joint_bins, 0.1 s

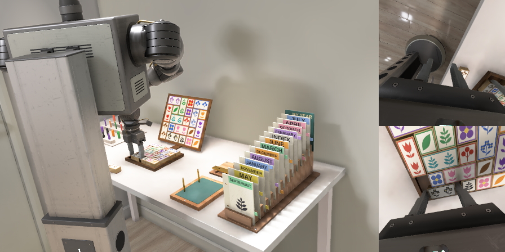R joints 71 -12 -117 72 -62 -11 27, 422 50 834, 0 0 -100, -51 -86 0, 66. L joints 72 26 -124 134 -69 -41 82, 264 214 882, 0 0 -100, 92 -39 0, 44. Torso joints 875. Base. Camera -890 -581 1452, 91 25 -33, 23 -97 -11

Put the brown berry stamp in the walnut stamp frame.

130 120 127 115 118 141 124 153 128 128 128 128 128 128 127 102 128 128 128 128
